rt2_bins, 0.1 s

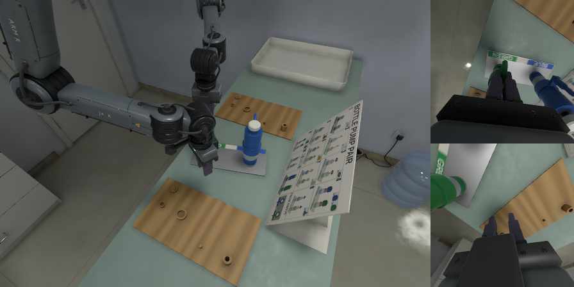R 240 -180 147, 0 0 -100, 86 -52 0, 28. L 149 16 182, 0 0 -100, 96 29 0, 10. Base. Camera 473 -507 724, -33 56 -76, 89 46 -4

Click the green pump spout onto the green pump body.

0 128 128 128 128 128 128 179 128 128 128 128 128 128 184 128 128 128
